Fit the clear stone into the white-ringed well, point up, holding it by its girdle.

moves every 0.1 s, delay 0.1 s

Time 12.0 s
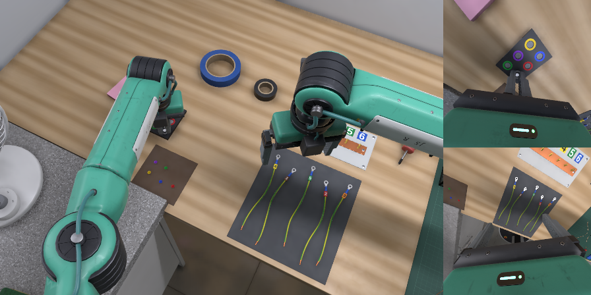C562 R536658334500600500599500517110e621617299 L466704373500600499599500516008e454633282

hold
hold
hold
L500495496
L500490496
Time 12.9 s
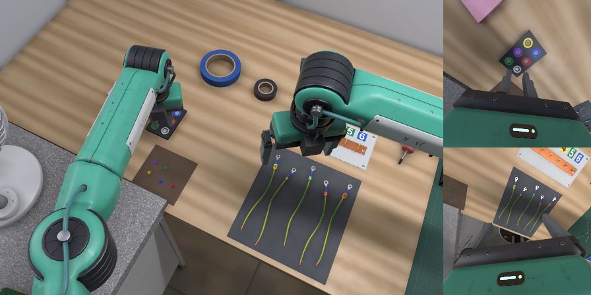C562 R536658334500600500599500517110e621617299 L466695373500600499599500516035e451629282

L500463497
L500471497
L500480497
L500488497
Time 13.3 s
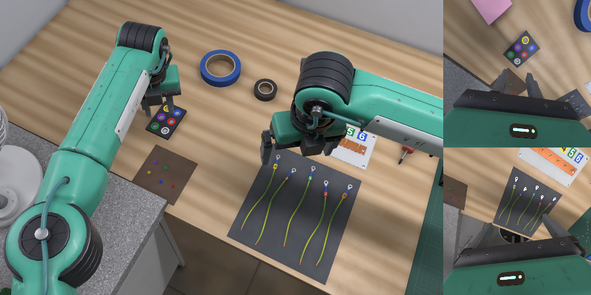C562 R536658334500600500599500517110e621617299 L466681373500600499599500516041e448621282

L500494498
hold
L500499497
hold
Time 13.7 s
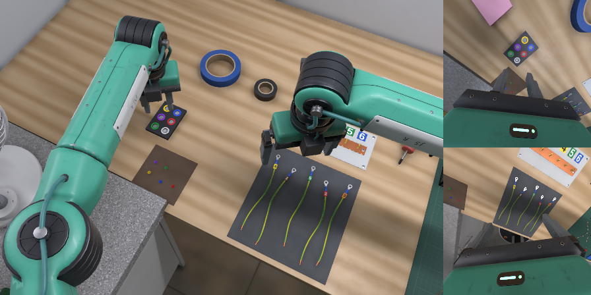C562 R536658334500600500599500517110e621617299 L466679374500600499599500516041e448619282

hold
hold
hold
hold
